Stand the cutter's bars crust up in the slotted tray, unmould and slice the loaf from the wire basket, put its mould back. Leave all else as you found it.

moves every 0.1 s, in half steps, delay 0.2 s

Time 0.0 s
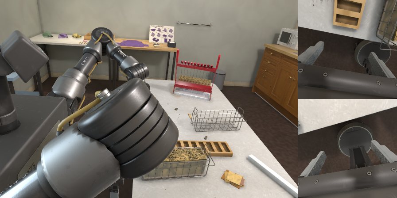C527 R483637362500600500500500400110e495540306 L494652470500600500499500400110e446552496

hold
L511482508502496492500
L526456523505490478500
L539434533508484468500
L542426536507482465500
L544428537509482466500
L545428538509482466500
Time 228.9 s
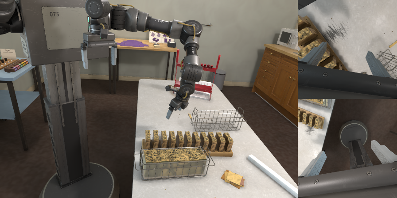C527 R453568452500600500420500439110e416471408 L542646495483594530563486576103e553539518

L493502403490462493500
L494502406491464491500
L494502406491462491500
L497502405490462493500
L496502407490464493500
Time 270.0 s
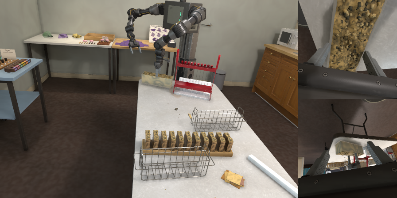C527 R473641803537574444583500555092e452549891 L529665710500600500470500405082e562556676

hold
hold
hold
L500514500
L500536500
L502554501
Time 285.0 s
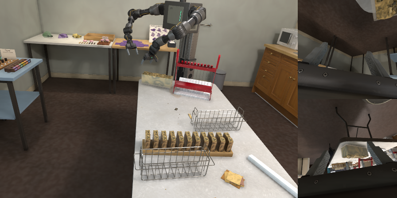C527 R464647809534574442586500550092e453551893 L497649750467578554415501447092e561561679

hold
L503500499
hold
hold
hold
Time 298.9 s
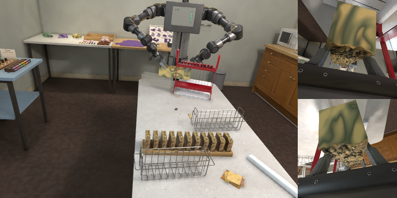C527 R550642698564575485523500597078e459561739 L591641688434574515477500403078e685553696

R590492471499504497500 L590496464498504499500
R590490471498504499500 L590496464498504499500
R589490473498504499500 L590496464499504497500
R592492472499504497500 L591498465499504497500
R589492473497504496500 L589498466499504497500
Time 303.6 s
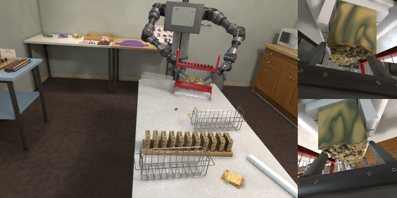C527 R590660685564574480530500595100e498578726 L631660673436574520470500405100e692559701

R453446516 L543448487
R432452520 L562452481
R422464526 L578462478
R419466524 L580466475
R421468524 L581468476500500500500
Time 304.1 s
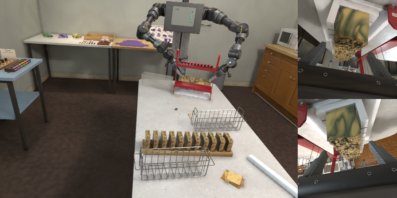C527 R578650689564574480530500595100e482571728 L643650669436574520470500405100e698551703

R419468524 L581466476
R437474520 L565472481
R468486512 L531486489
R492496502
R501500498 L500502500
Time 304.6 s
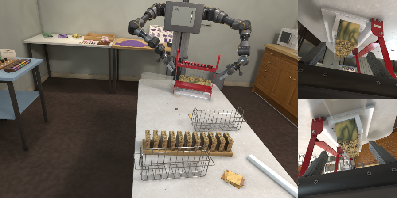C527 R561643695564574480530500595100e466565735 L659643664436574520470500404100e701546703

hold
hold
hold
L497498501
L497498501
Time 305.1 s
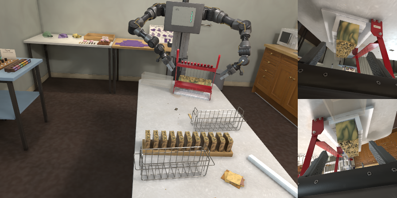C527 R562643694564574480530500595100e467565735 L659643664436574520470500405100e701546703

hold
hold
hold
R497492494508510493480
R495486488518522487500
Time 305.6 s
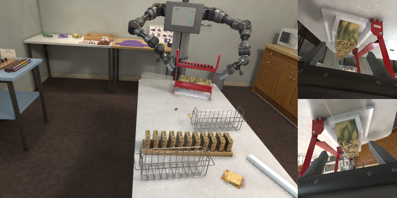C527 R562643694564574480530500595100e467565735 L659643664436574520470500405100e701546703

R492484485524528486500
R492484485524530486500
R492482485523530483500
R494482486523528483500
R492480485525526484500
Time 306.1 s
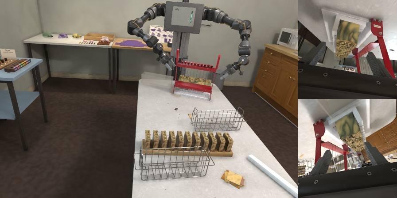C527 R560639690569569478551476583080e464567738 L659643664436574520470500405100e701546703

R492480485526526482500
R492482485526526482500
R492482485526526482500
R493480483525526484500
R492482485525524484500
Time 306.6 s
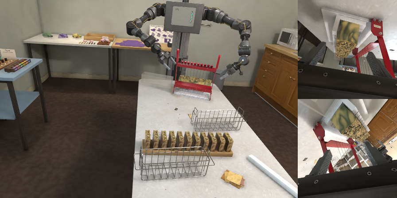C527 R558634687573564477561453564080e462568740 L659643664436574520470500405100e701546703

R492482485526524482500
R491480484527524480500
R491480484527524483500
R491480484527524483500
R493480483526522482500
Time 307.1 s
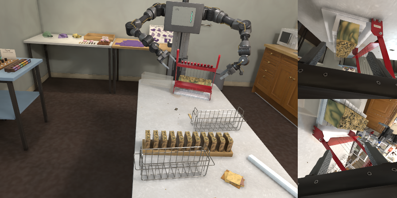C527 R556629682578558474563430533080e460570743 L659643664436574520470500405100e701546703

R493480483527522480500
R492480482527522480500
R492482485528522481500e495500504
R493480483528520481500e496500503
R493478483528520481500
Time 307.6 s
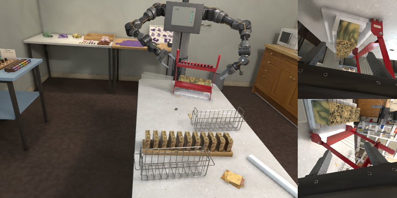C527 R554625678581551472555416506080e459571745 L659643664436574520470500405100e701546703

R493480483528520481500
R493480483528520481500
R494480481528520481500
R494480481529520479500
R494480481529518479500
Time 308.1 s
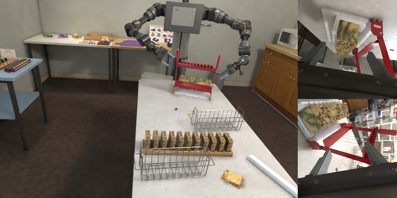C527 R553620674584545469538411476080e459573746 L659643664436574520470500405100e701546703

R494480481529518479500
R494480481529518479500
R494482481529516479500
R494480481529516479500
R497480480529516479500
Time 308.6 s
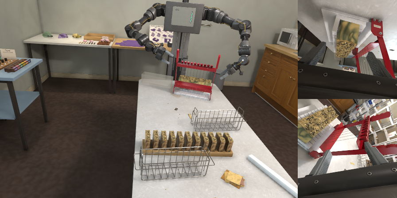C527 R551615669587537467516416448080e460575746 L659643664436574520470500405100e701546703

R497480480530516478500
R497480480530516478500
R496480482530514478500
R496482482530514478500
R497480480528514477500
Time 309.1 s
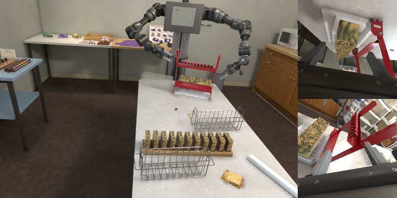C527 R550609663588529463491434425080e463578747 L659643664436574520470500405100e701546703

R497480480528514477500
R497482480530512478500
R496482482530512478500
R497480480531512476500
R496480482531510476500
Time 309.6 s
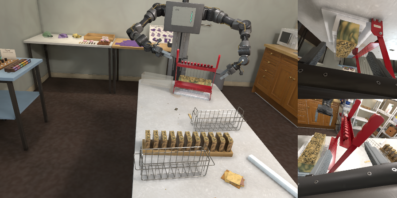C527 R549605659589522460472457414080e465580746 L659643664436574520470500405100e701546703

R496482482531510476500
R494484481529510475500
R496484482529510475500
R496482482529510475500
R496482482529508475500
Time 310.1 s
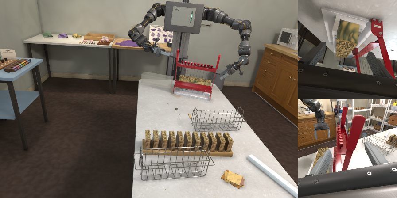C527 R548601654589514457458489410080e469583746 L659643664436574520470500405100e701546703

R495484484529508475500
R494484481529508475500
R493486483528506477500
R497490489517504484500
hold
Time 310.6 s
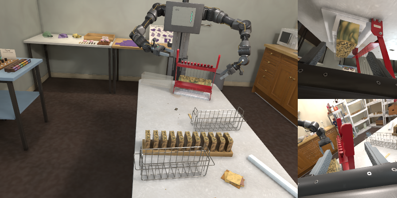C527 R547597649588506453453521414080e473586745 L659643664436574520470500405100e701546703

hold
hold
hold
R523500487500500500480
R549502476
R564502469
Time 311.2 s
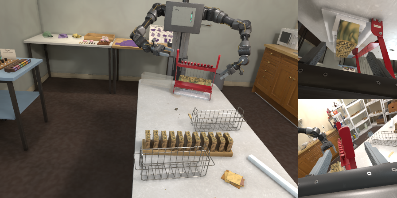C527 R547596649588505453453525415080e474586744 L659643664436574520470500405100e701546703

R567504468
R565504467499500502500
R559502470
R536502483
R514500494
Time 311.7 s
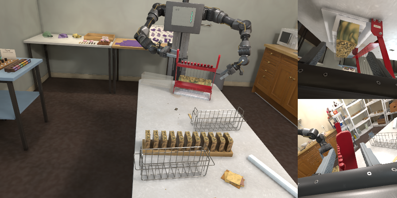C527 R563597641588505453454525415060e487584735 L659643664436574520470500405100e701546703

hold
hold
hold
R498500499500500500460
R500500500500500500460
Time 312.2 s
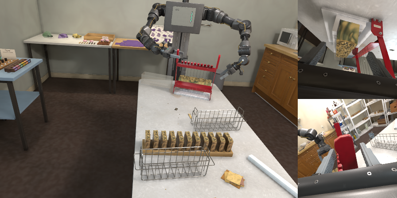C527 R566597639588505453453525415060e489584734 L659643664436574520470500405100e701546703

R500498500500500500460
R500498500500500500460
R500498500500500500473
R498500499
hold
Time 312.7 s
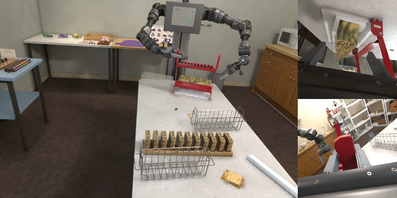C527 R566597639588505453454525415035e489584734 L659643664436574520470500405100e701546703

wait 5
R496500498
hold
hold
R503496515493498501500
R510492537485496503500
R519488567474492506500e468526538
R524488586467488510500
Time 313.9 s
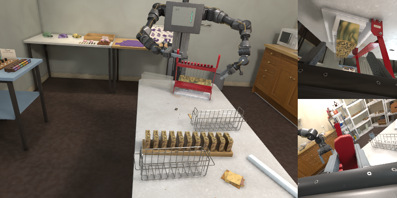C527 R567596642589503454454521414035e488586736 L659643664436574520470500405100e701546703

R527492597465484511500
R528498595465484511500
R528504592466486513500
R528510592466486513500
R528518592465486515500
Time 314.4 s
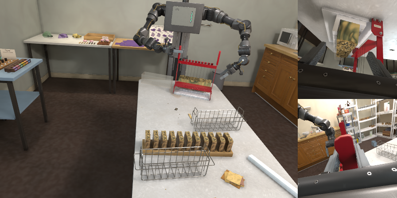C527 R574594664593499463463493407034e480593747 L659643664436574520470500405100e701546703

R526524591466488513500
R525530588466488513500
R522534585467488514500
R519536574471488516500
R517536566475486516500
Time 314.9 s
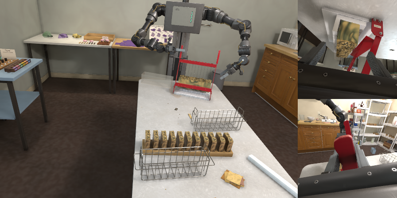C527 R581599687596500471473463411033e475598757 L659643664436574520470500405100e701546703

R512534554479486514500
R511534547482488513500
R509532541483490514500
R509534539483490514500
R508534536483490514500
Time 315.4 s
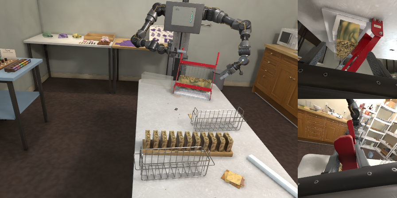C527 R585607700597504477483445418034e474600762 L659643664436574520470500405100e701546703

R510536537483490514500
R510538537483492514500
R508540536484492517500
R509542534484492517500
R509544534484492517500e495496497
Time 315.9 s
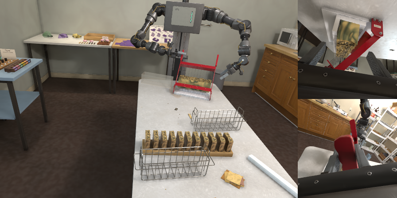C527 R588614709598508480490434426035e473602766 L659643664436574520470500405100e701546703

R511548535483492516500
R510548533484492517500
R510550533484494517500
R510554533483494518500
R510556533483494518500
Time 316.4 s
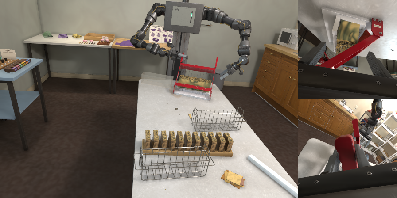C527 R590622716598513482498424435035e473602768 L659643664436574520470500405100e701546703

R510558533483494518500
R510562533483494518500
R511564531485494519500
R511566531485494519500
R508566527483494518500
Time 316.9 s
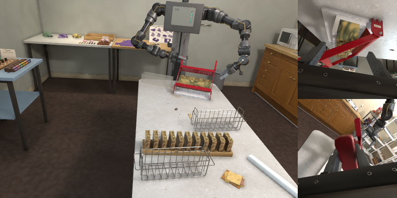C527 R592633723596520483508416447036e474604770 L659643664436574520470500405100e701546703

R506566526483496518500
R507568524483496518500
R506568522483496518500
R506568519483496518500
R505566516485498519500
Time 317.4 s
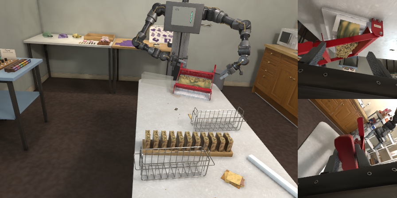C527 R593643728595525482515411458036e477607773 L659643664436574520470500405100e701546703

R503564515485498519500
R502564513483498518500
R501566512483498518500
R500566509483498518500
R501566507483498518500
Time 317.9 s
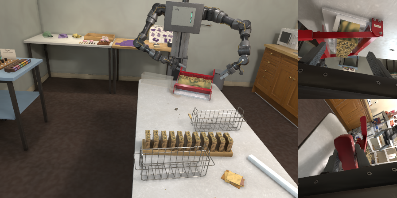C527 R595656731592532479525408471036e480610776 L659643664436574520470500405100e701546703

R500564504483498518500
R498564504483500518500
R497566501483500518500
R496562500485500519500
R496544498490500515500
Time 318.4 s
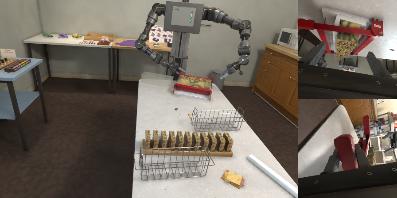C527 R595669733589538475535408483036e484612778 L659643664436574520470500405100e701546703

hold
hold
hold
hold
R497498496
